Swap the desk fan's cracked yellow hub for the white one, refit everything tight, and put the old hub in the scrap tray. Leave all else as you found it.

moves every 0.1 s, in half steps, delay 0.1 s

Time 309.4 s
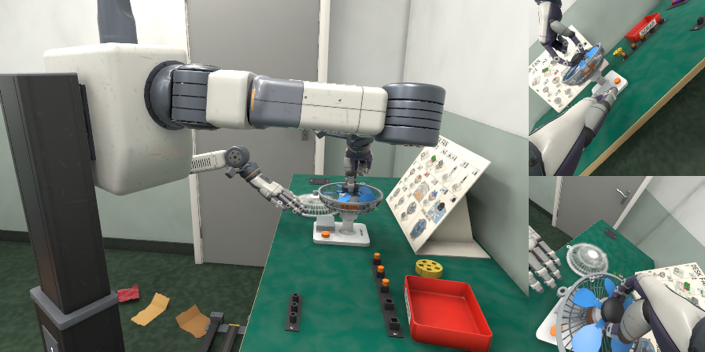C517 R562584497500600500537500593041t514518624i523574625m507573625r490543556l478541551e558521393 L505615513508600497406509532029t556396574i526359600m504347602r482355597l460378585e399580532

R502504501498606499500
R502504501498610499500
R502504501498614499500t503513498m500494498
R501504498498616499500
R501504498498616499500e489520605
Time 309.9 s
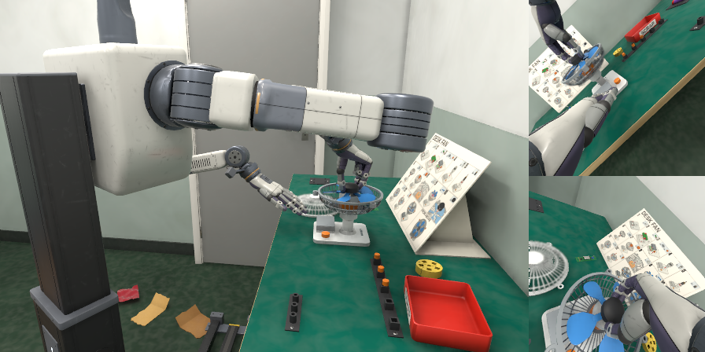C517 R562584497500600501591500540041t514518624i523573625m507573625r490543556l478541551e558526406 L505615513508600497406509532029t556396574i526359600m504347602r482355597l460378585e399580532

R500504500498614499500
R500504500497616501500e482496602
R500504500497614501500t502509499i500496499m500497499e482470596
R500504500497616501500t501502500i500499500m500499500e481442593
R499502502498588499500t500498500i500502500m500501500e483428575
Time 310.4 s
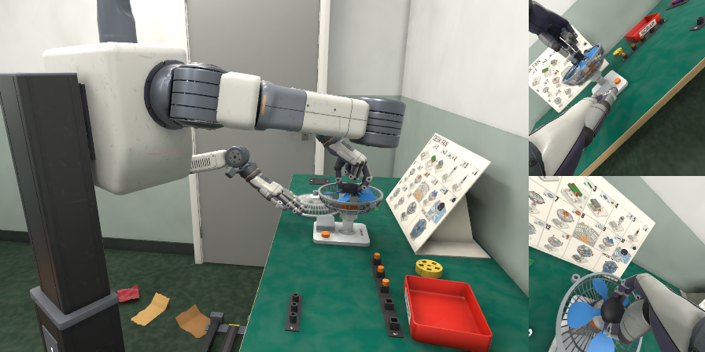C517 R562584497500600501583501444041t514517624i523573625m507573624r490543556l478541551e554524432 L505615513508600497406509532029t556396574i526359600m504347602r482355597l460378585e398580531

R499502502498512499500t501497500i500504500m500504500e496424528
R502500501498432499500t501495500i500505500m500505500
R501498498497382501500e522458434
R499498496499372502500t500498500m500503500
R499500497499370502500i500502500r500500503l500499503
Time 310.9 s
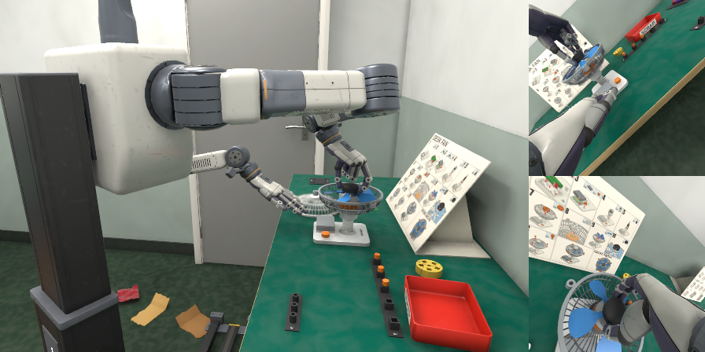C517 R562584497500600500589500454051t515512624i523579625m507578625r490543556l478541551e555513431 L505615513508600497406509532029t556396574i526359600m504347602r482355597l460378585e398580532

R498502499500370500500t500501500r500498506l501497504
R499500502500370500500r500496505l501498506
R500500500502372501500r500498505l500499503e504490389
R501498498502380501500r500501503l500499502 Le502504501
R501498498502390501500r500501503l500500502
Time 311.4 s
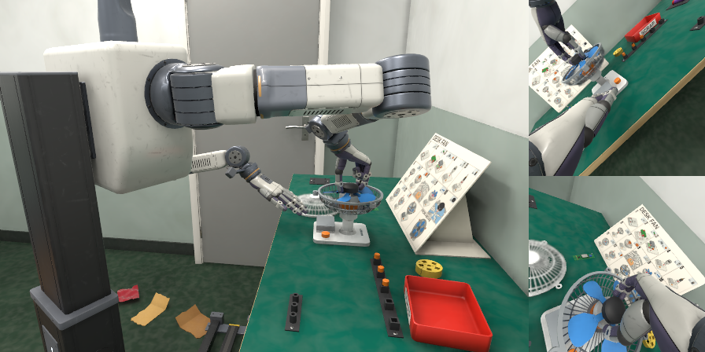C517 R562584497500600499584501554053t515513624i523580625m507580625r490540562l479539556e559510406 L505615513508600497406509532029t556396574i526359600m504347602r482355597l460378585e398580531

R502500501502404501500r500500502l501500502
R503498503502418501500e496484475
R504500501502428501500r500499501l501500501
R504498501502432501500l500500501
R504498501502432501500r500500501
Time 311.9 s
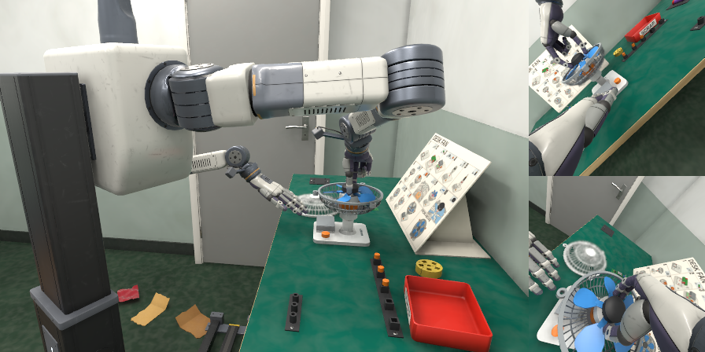C517 R562584497500600499524501597053t515513624i523580625m507580625r490541565l479538558e558507396 L505615513508600497406509532029t556396574i526359600m504347602r482355597l460378585e398580531

R502498501500432500500l500501501e503538503
R500500500500432500500e502554507 Le500498500
R500502500500428500500e501566515
R500502500500412500500e501564539
R499500502500394500500
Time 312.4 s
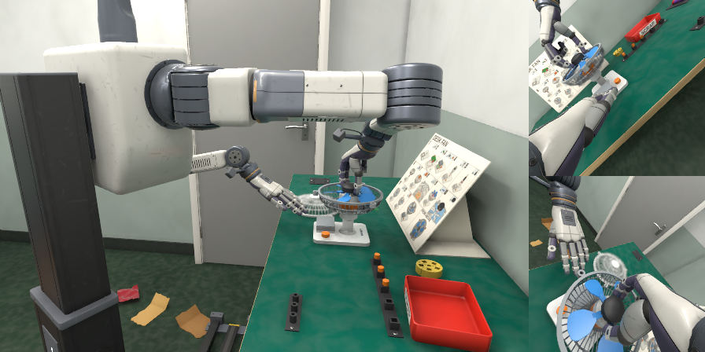C517 R562584497500600500471501596053t515513624i523580625m507580625r490541566l479539560e559515397 L505615513508600497406509532029t556396574i526359600m504347602r482355597l460378585e398580531

R499500502500380500500
R499500502502372501500
R499500502500370500500e486508631
R499500502500368500500t500505500i500495500m499496500
R500498500499368497500t500502500i500499500m499500500
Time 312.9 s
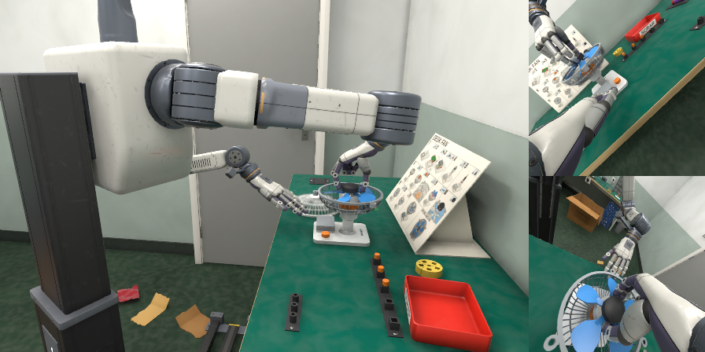C517 R562584497499600501403499524052t515513624i523580625m507580625r490541566l479539560e557524424 L505615513508600497406509532029t556396574i526359600m504347602r482355597l460378585e398580531

R500498500499374497500t501506500i500497500m500498500r500500499l500500499e466488615
R502498501497412497500t500504500i500496500m500496500r500499500l500499500
R502498501497456497500t500504500
R503500497t500499500i500501500m500496501
Rm500496501l500501500
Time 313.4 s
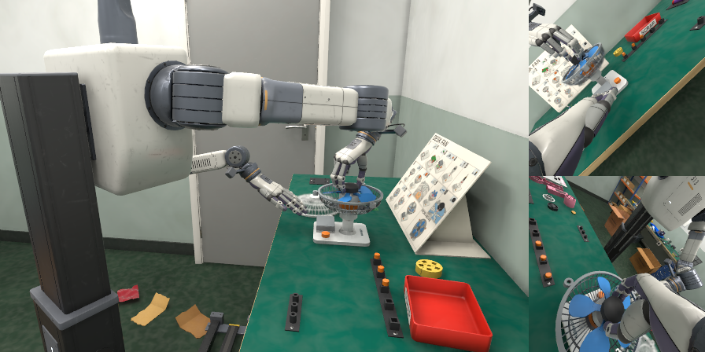C517 R561584498499600500411500454043t515517624i524576625m506575625r490540566l478538560e552523440 L505615513508600497406509532029t556396574i526359600m504347602r482355597l460378585e399580532

Rt500504500i500498500m500499500r500501500
Rt500509499i500495500m500498499r500501498l501501498
R502500501500504500500t501514498i500493499m500495498r500500497l501500497
R502502501500542500500m500494498r500500497l501500497
R503502499500586500500t501513498i499492499m500493498r500500497l501500497
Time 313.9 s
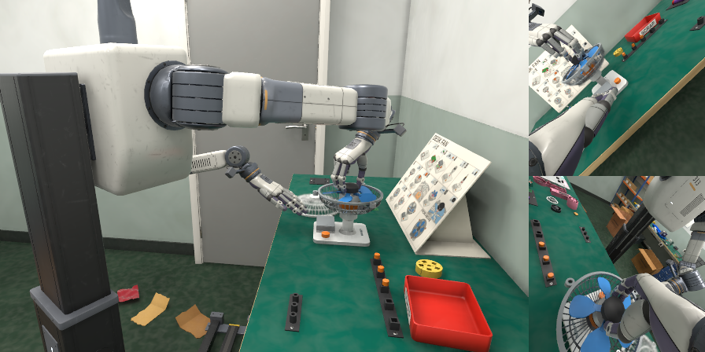C517 R562584497500600500410500456041t515519624i524575625m506575625r490540564l479539557e552523439 L505615513508600497406509532029t556396574i526359600m504347602r482355597l460378585e399580532

R503502499500620500500r500500497e532506390
R501500498500630500500r500500497l500500498
R501500498500632500500r500500497l500500498
R501502498502632501500e518490368
R501500498503628499500t502513498r500501497l500501498
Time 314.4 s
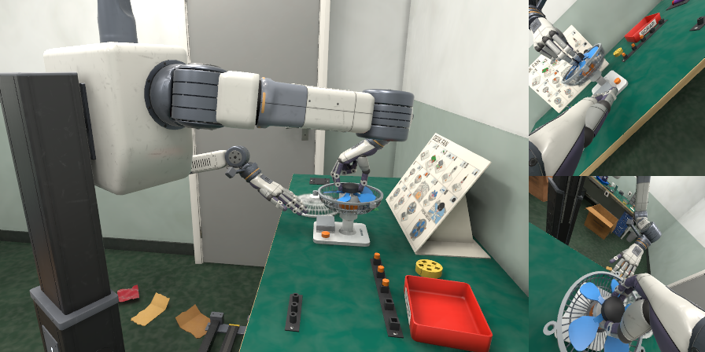C517 R562584497500600499412501547041t514519624i524575625m506574625r490540560l479540554e558523412 L505615513508600497406509532029t556396574i526359600m504347602r482355597l460378585e398580531

R500500500503622499500e503464399
R500500500503610499500e501446428
R500502500502592501500r499501499l500501499e500440453
R500502500502578501500
R500502500500572500500
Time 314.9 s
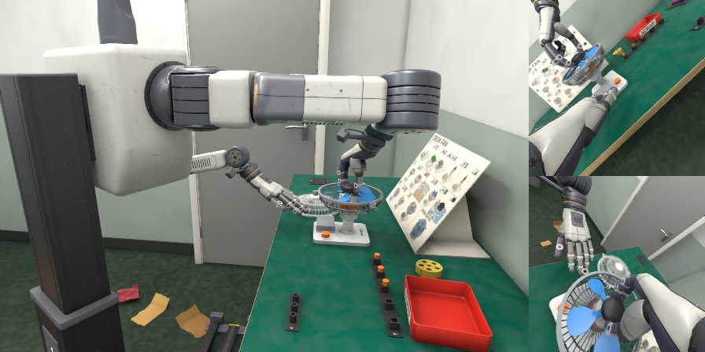C517 R562584497500600500479500598041t515519624i524575625m506574625r490541557l478541552e558513396 L505615513508600497406509532029t556396574i526359600m504347602r482355597l460378585e398580531

R500502500500572500500t502513498r500501499l500501499
R500502500500572500500e499482502
R500502500500572500500
R500502500500576500500
R500500500500588500500
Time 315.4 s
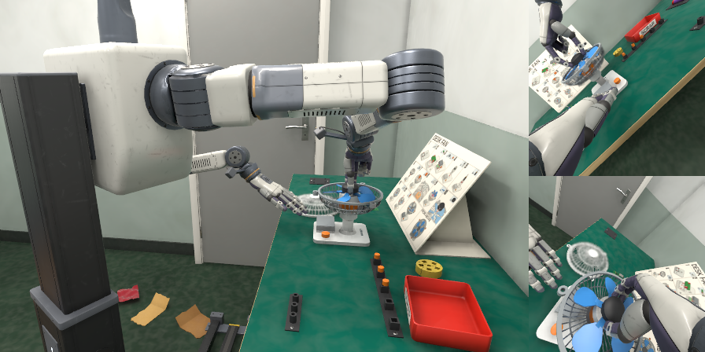C517 R562584497500600500535500594041t515519624i524575625m506574625r490542556l478542551e558510396 L505615513508600497406509532029t556396574i526359600m504347602r482355597l460378585e399580531

R499500502500598500500e505508551
R499502502500612500500
R501502503500622500500e500508598
R501502503500628500500
R501500503498632499500e489514617
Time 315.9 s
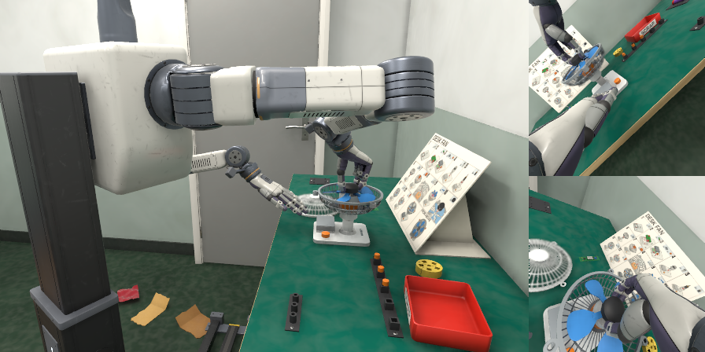C517 R562584497499600501589500545041t515519624i524575625m506574625r490542556l478542551e559512408 L505615513508600497406509532029t556396574i526359600m504347602r482355597l460378585e398580531

R501500503498632499500
R499502502498632499500t503511498i499495499m500496499r500501500e476524606
R499502502497632501500t501505500i500498500m500499500e472518600
R499500502497622501500t501499500i500501500m500501500r500499500
R499500502497548501500t501497500i500503500m500503500r500499500
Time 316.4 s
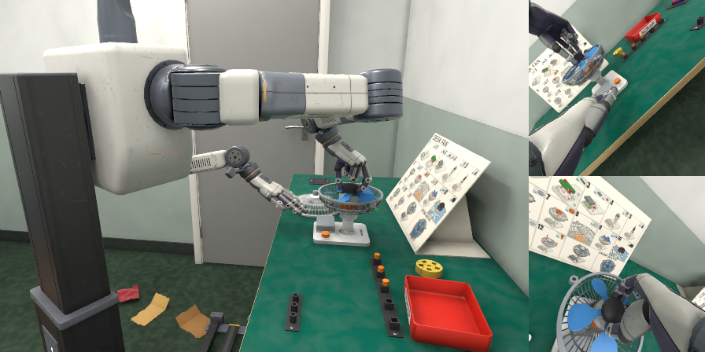C517 R562584497501600501578500437042t514517625i524574625m506574625r490543556l478542551e554517436 L505615513508600497406509532029t556396574i526359600m504347602r482355597l460378585e399581532

R500502500499458502500t501496500i500505500m500505500e508486479
R501500498499394502500t501495500i500506500m500505500r500499502l500499501
R499498496500374500500t500497500i500504500m500504500r500499506l501498505
R497500497500370500500m500502500r500499505l500498504e522474404
R498500499500368500500l501498506
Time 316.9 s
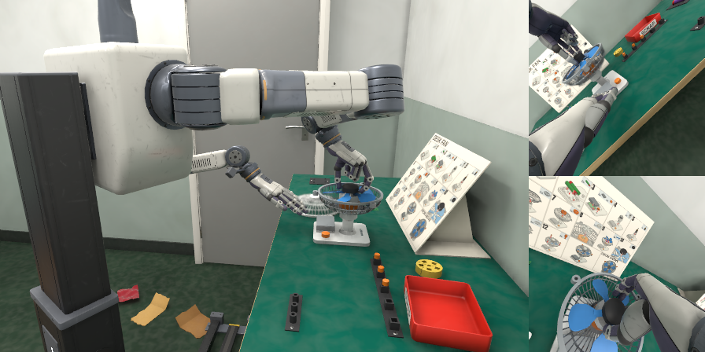C517 R562584497500600500597500478054t515512625i524581625m506581625r490541560l478540554e557512423 L505615513508600497406509532029t556396574i526359600m504347602r482355597l460378585e398580531

R499500502500370500500t500501500r500500502
R500500500500370500500r500500502l501499504e506488389
R501500498500378500500r500500502 Le500502500
R501498498501386503500r500500502
R500502500501400503500r500500502e495492443
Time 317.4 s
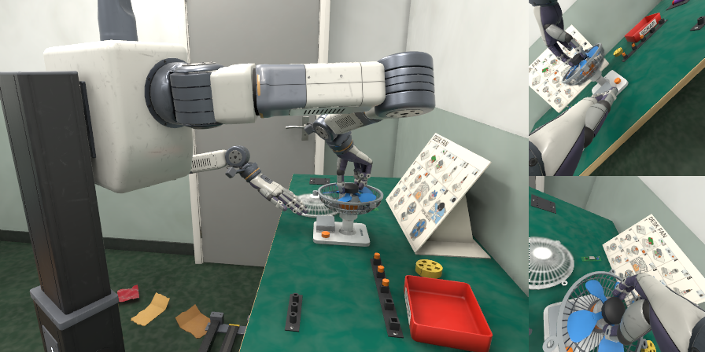C517 R562584497501600499576500565053t515513625i524581625m506581625r490540563l479539559e559509404 L505615513508600497406509532029t556396574i526359600m504347602r482355597l460378585e398579531

R503498503502414501500r500500502
R503500503502426501500
R502498501502432501500
R502498501502432501500
R503500499500432500500
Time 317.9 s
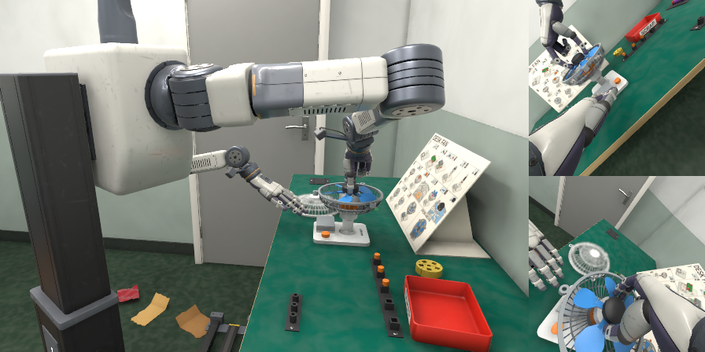C517 R562585497500600499517501599053t515513625i524581625m506581625r490540566l479539560e558508396 L505615513508600497406509532029t556396574i526359600m504347602r482355597l460378585e398580531

R502500501500432500500e504546506
R499500502500430500500e502562511 Le498500499
R500500500500416500500e500574528
R500500500500398500500
R500502500500384500500
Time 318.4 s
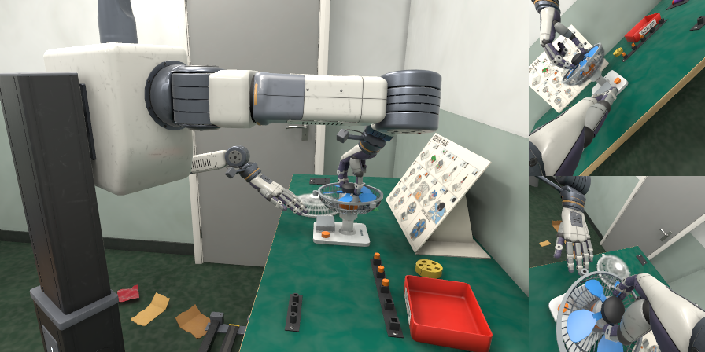C517 R562584497501600499454501589053t515513625i524581625m506581625r490540566l479539560e559521401 L505615513508600497406509532029t556396574i526359600m504347602r482355597l460378585e398580531

R499500502502374501500
R499500502500372500500e489508628
R499500502500368500500t500501500i500499500m500499500
R499500502499368497500t500510500i500489500m500489500e473484639
R500498500499370497500t501504500i500498500m500498500
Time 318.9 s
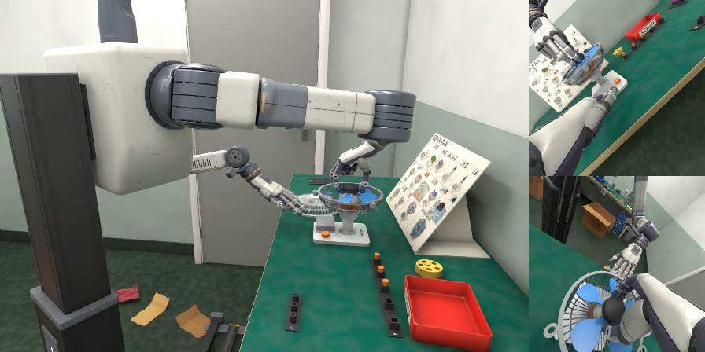C517 R562585497500600501402500519053t515513625i524581625m506581625r490540566l479539560e557524423 L505615513508600497406509532029t556396574i526359600m504347602r482355597l460378585e399580531

R502496501499398497500t501509499i499496500m500496500r500500498l500501498
R503498499496442499500t501512498i499497499m500498499r500500497l501500497
Rm500496499l501500497
Rt500513498i500493499m500494499r500500497l501500497
Rr500500497
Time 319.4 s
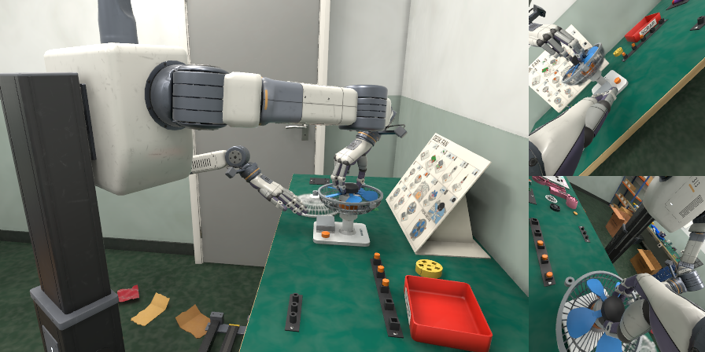C517 R562585497499600500411499454042t516519624i523576625m506575625r490540563l479539557e552522440 L505615513508600497406509532029t556396574i526359600m504347602r482355597l460378585e399580531

R501498498501510498500t500513498l500500498
R503500499501550498500r500500497l500500498e516498461
R503500499501594498500l500500498
R503500499500622500500
R501500498500630500500t503513498i499493499r499501498l500501498e530500371
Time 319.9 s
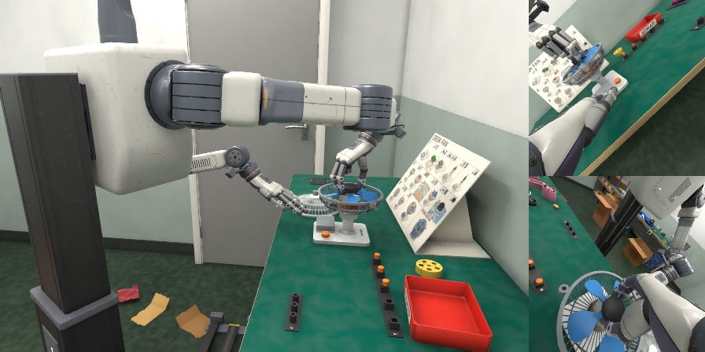C517 R562585497500600500401500490041t514519624i524576625m506575625r491540559l479539553e556523429 L505615513508600497406509532029t556396574i526359600m504347602r482355597l460378585e398580531

R501500498500632500500
R500500500500632500500e516482369
R500500500503628499500r500501499l500501499
R500500500503622499500e501458403
R500500500503604499500e501442434
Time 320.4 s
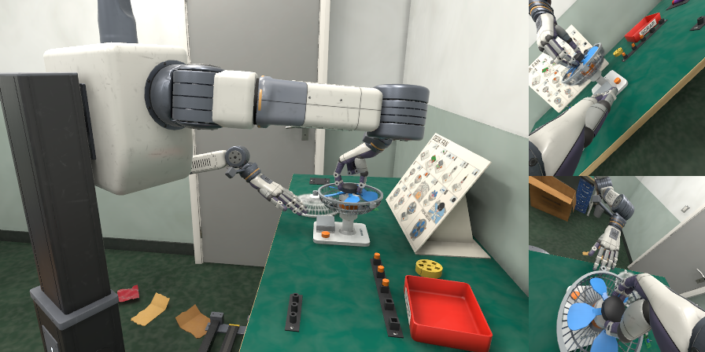C517 R562585497500600499440501580041t515519624i524576625m506575625r490541557l478541551e559519402 L505615513508600497406509532029t556396574i526359600m504347602r482355597l460378585e398580531

R500500500502586501500r500501499l500501500e498430465 Le500500500
R500500500502572501500
R500500500500568500500
R498500499500566500500
R497500501500568500500
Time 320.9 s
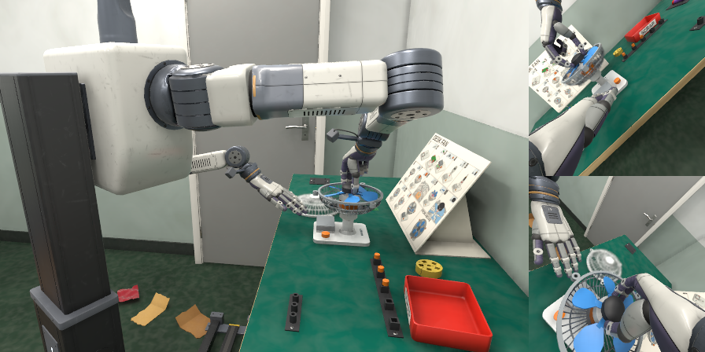C517 R562585497500600500501500600041t516519625i524576625m506575625r490542556l478542551e558507396 L505615513508600497406509532029t556396574i526359600m504347602r482355597l460378585e398580531

R497500501500568500500
R499500502500570500500
R499500502500582500500t504513497r500501500
R499500502500596500500
R501500503500610500500e504510565
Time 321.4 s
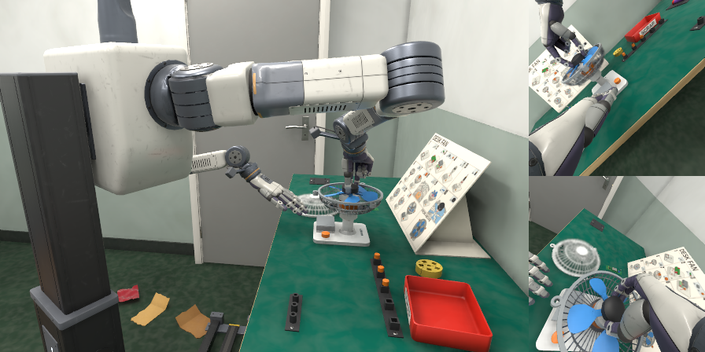C517 R562585497500600500556500583041t516519624i524576625m506575625r490543556l478542551e559508400 L505615513508600497406509532029t556396574i526359600m504347602r482355597l460378585e399580531

R501500503500620500500
R501498504498628499500e496502611
R501500504498632499500
R501500503498632499500
R499500502498632499500t503513498i499494499e477526611
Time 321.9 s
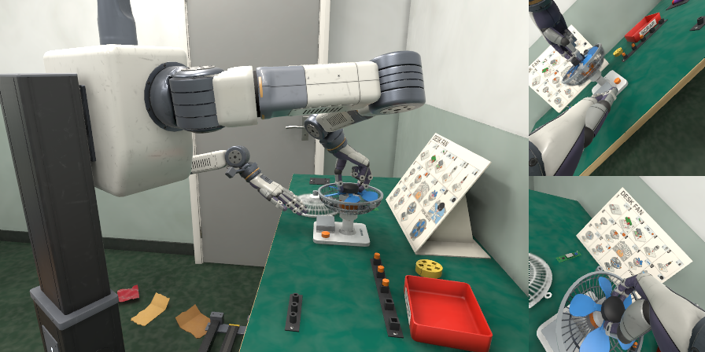C517 R562585497500600501599500511041t516518624i524575625m506574625r490543556l478542551e558509418 L505614513508600497406509532029t556396574i526359600m504347602r482355597l460378585e399581532

R499500502497632501500t502506499i499497499m500498499
R499500502497632501500t501500500i500501500m500501500e471516592
R500500500497574501500t500498500i500502500m500502500e480498554
R500498500497484501500t501496500i500505500m500504500
R500500500499408502500t500495500i500505500m500506500r500499502l500499502e517464447
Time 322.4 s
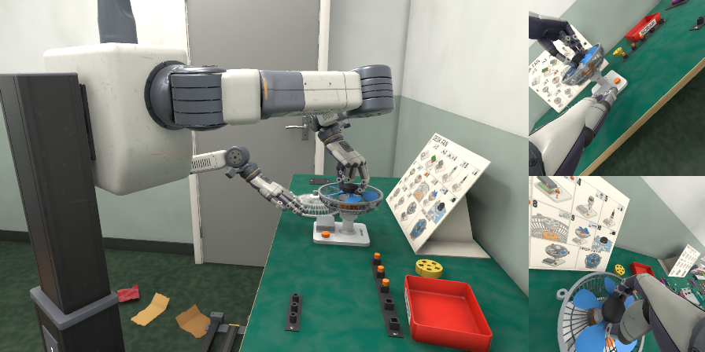C517 R562585498501600500567500425045t515516624i524577625m506576625r490543556l478542551e553512437 L505615513508600497406509532029t556396574i526359600m504347602r482355597l460378585e399580531

R499500496499376502500m500506500r500497504l501498503 Le500500500
R499500496500370500500m500503500r500497505l501498506e526480401
R498500499500370500500r500499506l500500504
R497502501500370500500t499500500r500500504l500500503
R500500500500372500500m500499500r500501503l500500502e510494384
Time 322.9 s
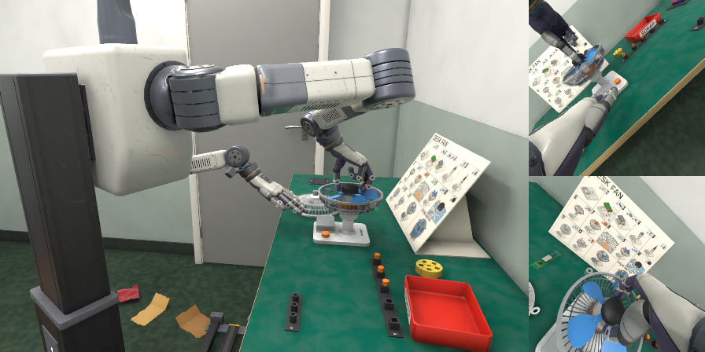C517 R562585497500600500599500514054t515512624i524581625m506582625r490540563l478540557e558508416 L505615513508600497406509532029t556396574i526359600m504347602r482355597l460378585e399581531

R501500498500376500500t500501500r500500502
R501500498502384501500r500500502l500500501e499490416
R500502500501394503500l500500501
R502500501501412503500
R504500501502426501500
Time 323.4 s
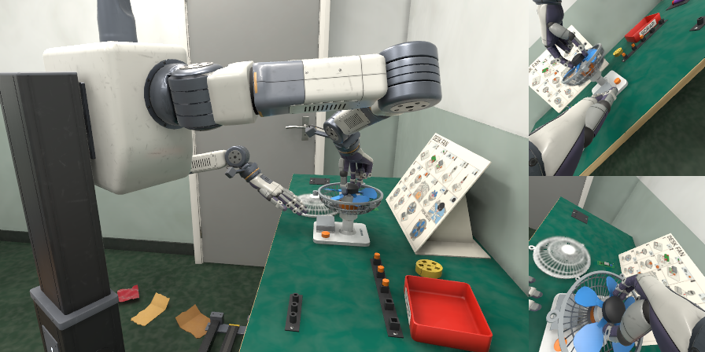C517 R561585497500600499547501588053t515513624i524581625m506581625r490540566l478540559e558506398 L505615513508600497406509532029t556396574i526359600m504347602r482355597l460378585e398580531

R504500501502436501500l501499501
R504500501500438500500
R504500501500436500500e501528496
R502500501500434500500e503558497
R500502500500432500500e503568499 Le500504500
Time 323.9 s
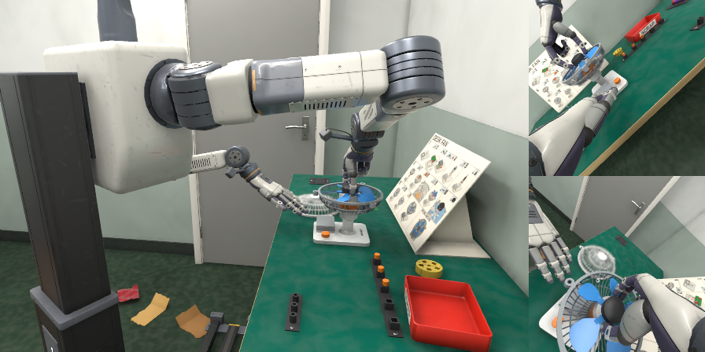C517 R562585497500600499502501600053t515513624i524581625m506581625r490540566l479539560e558506397 L505615513508600497406509532029t556396574i526359600m504347602r482355597l460378585e398580531

R500500500500424500500e501568515
R498500499500408500500i500499500
R500500500502392501500
R499500502502380501500
R499502502500374500500
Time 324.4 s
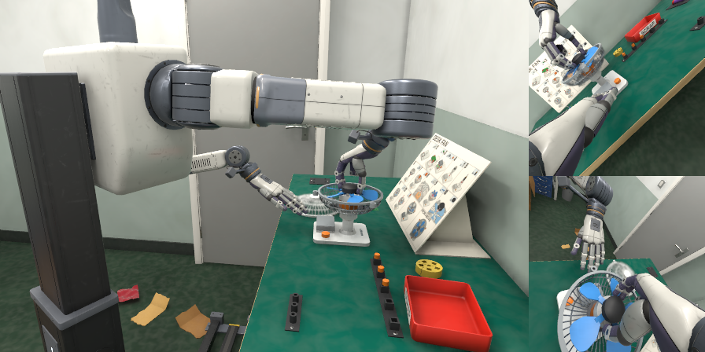C517 R562585497500600500440501580053t515513624i524581625m506581625r490540566l479539560e559520403 L505615513508600497406509532029t556396574i526359600m504347602r482355597l460378585e398580531

R499502502500370500500
R500500500498368499500t500506500i500494500m500494500e475498638
R500500500498368499500t500502500i500499500m500499500
R500498500499378497500t500507500i500497500m500498500r500500499l500500499e466482611
R500498500499416497500t500511499i500495500m500496499r500500497l500500497
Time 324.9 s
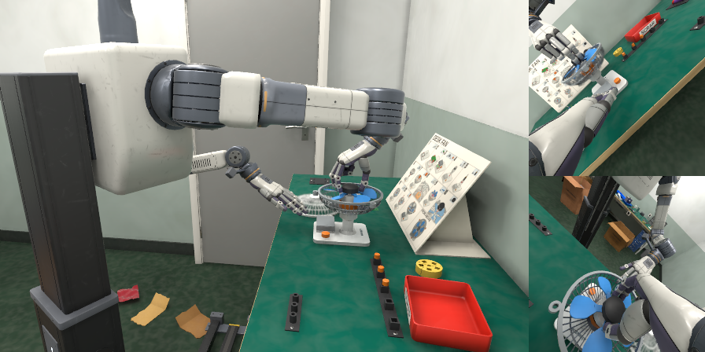C517 R562585497499600501402499480047t516516624i524578625m506578625r490540566l479539560e553523436 L505615513508600497406509532029t556396574i526359600m504347602r482355597l460378585e399580531

Rt500514498i500493499m500494499l501500497
Rt500513498i499493499m500494499r500500497
Rt500513498i499493499m500495499r500500497l501501497
hold
Rr500500497l500500498
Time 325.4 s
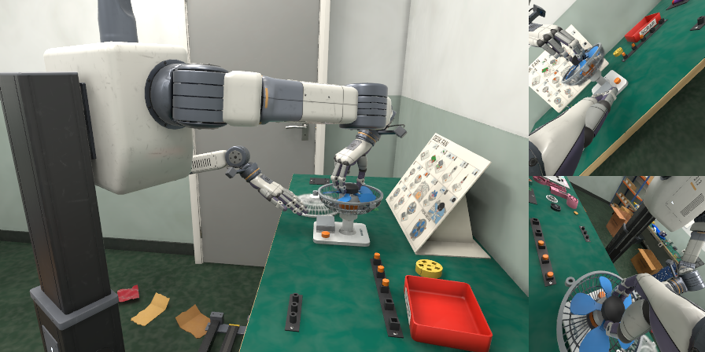C517 R562585497499600500411500455041t515519624i524576625m506575625r491540562l480539556e552522440 L505615513508600497406509532029t556396574i526359600m504347602r482355597l460378585e398580531

Rr499500497l500500498
R503498499l500500498
Rr500501497l500501498
hold
hold
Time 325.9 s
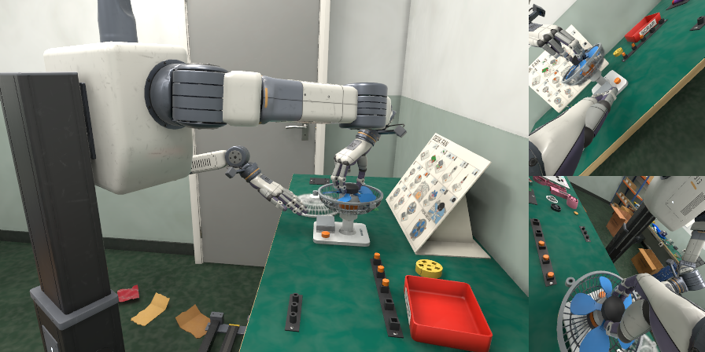C517 R562585497500600500411500455041t515519624i524576625m506575625r490541558l479540552e552522440 L505615513508600497406509532029t556396574i526359600m504347602r482355597l460378585e398580531

R503500499500546500500r499501499l500501499
R503500499500592500500e527506425
R503500497500624500500
R501500498500628500500t502512498r500502499e530498371
R501500498502630501500
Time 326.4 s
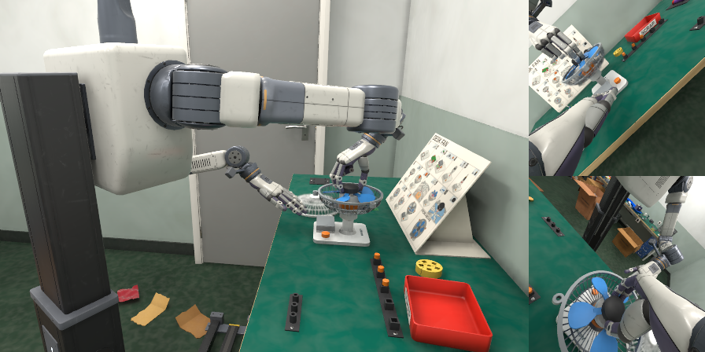C517 R562585497501600500400501509041t514520624i524576625m506575625r490542556l478541551e557523424 L505615513508600497406509532029t556396574i526359600m504347602r482355597l460378585e398581531

R501500498502632501500e516486368
R501500498502628501500
R500500500500622500500e501460403
R500500500502606501500e499442434 Le499500502
R500500500503586499500e497430461
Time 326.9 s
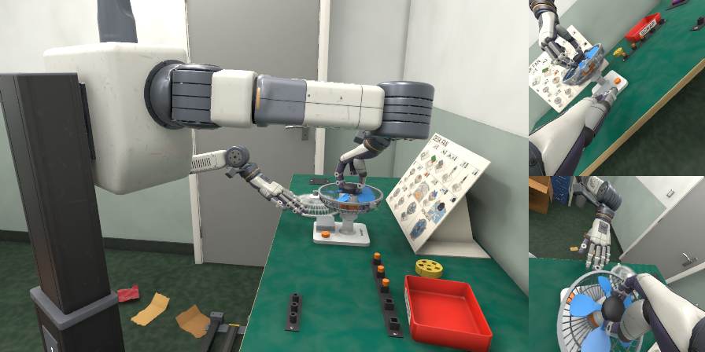C517 R562585497500600499446501584041t515520624i524576625m506575625r490543556l478541551e559519402 L505615513508600497406509532029t556396574i526359600m504347602r482355597l460378585e398580531

R500500500503572499500e497436480
R500500500500568500500
R500500500500566500500
R500500500500566500500
R500500500500566500500
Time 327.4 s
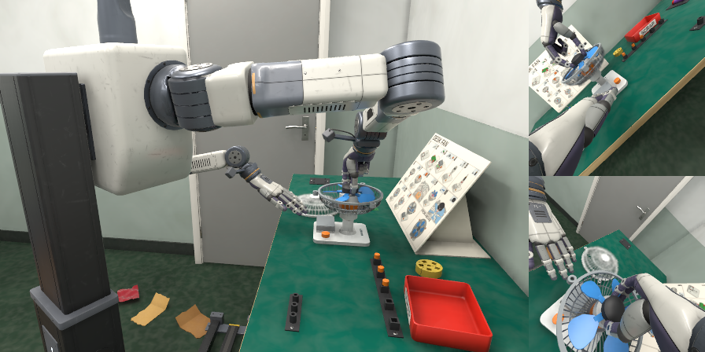C517 R562585497500600500510500599041t516519624i524576625m506575625r490543556l478541551e558505397 L505615513508600497406509532029t556396574i526359600m504347602r482355597l460378585e399580531

R499500502500568500500
R501500503500578500500
R501500503500592500500
R501500503500606500500
R501500503500618500500e501510584
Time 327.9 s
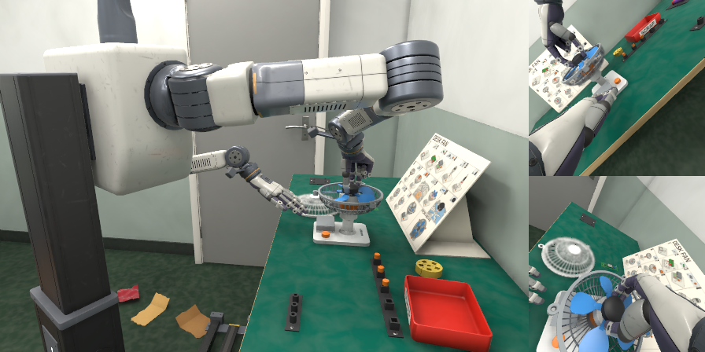C517 R562585497500600499560501580041t515519624i524576625m506575625r490543556l478541551e559507400 L505615513508600497406509532029t556396574i526359600m504347602r482355597l460378585e398580531

R501500503500628500500
R503500503500632500500t503513498e491504614
R503500503498632499500
R502500501498630499500
R502500501498632499500t502508499i499497500m500498500e474530601
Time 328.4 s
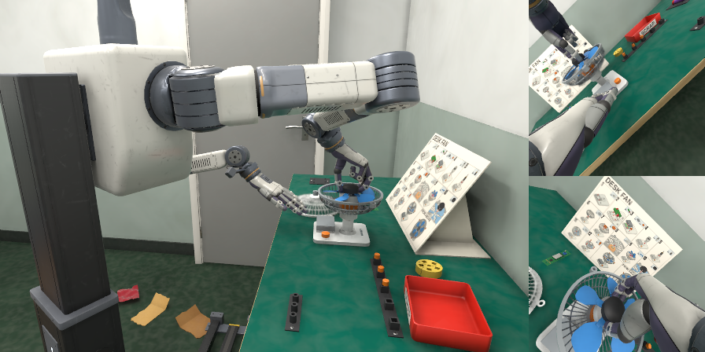C517 R562585497500600501600500494041t515518625i524575625m506574625r490543556l478541551e558509422 L505614513508600497406509532029t556396574i526359600m504347602r482355597l460378585e399580532

R502500501498630499500t500501500i500499500m501500500e472522588
R502500501497588501500t500498500i500502500m500502500e477498562 Le499498502
R502500501499502502500t501497500i500504500m500504500
R502500501499422502500t501495500i500506500m500506500r500499502l500499502e513464458
R499500497500380500500r500498504l500499503 Le501502498
